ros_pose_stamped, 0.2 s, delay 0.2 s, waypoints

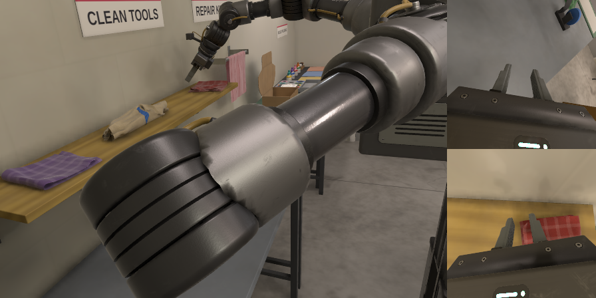R 788 -420 404, 65 1 -76, 22 -96 18, 30. L 478 278 152, 35 -66 -66, -66 -67 33, 39. Base. Camera 128 759 637, 38 -84 -38, -92 -38 -8
right_pose: {position: {x: 0.7885, y: -0.4205, z: 0.4045}, orientation: {x: 0.928, y: 0.135, z: 0.345, w: 0.047}}
right_gripper: {position: 0.0298}
left_pose: {position: {x: 0.4778, y: 0.2784, z: 0.1524}, orientation: {x: 0.866, y: -0.285, z: 0.294, w: 0.286}}
left_gripper: {position: 0.0390}
base: {forward: 0.0000, left: 0.0000, turn_left: 0.000}

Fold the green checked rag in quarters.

right_pose: {position: {x: 0.7700, y: -0.4282, z: 0.4245}, orientation: {x: 0.913, y: 0.271, z: 0.295, w: 0.072}}
right_gripper: {position: 0.0328}
left_pose: {position: {x: 0.4776, y: 0.2786, z: 0.1524}, orientation: {x: 0.866, y: -0.285, z: 0.294, w: 0.286}}
base: {forward: 0.0000, left: 0.0000, turn_left: -0.001}
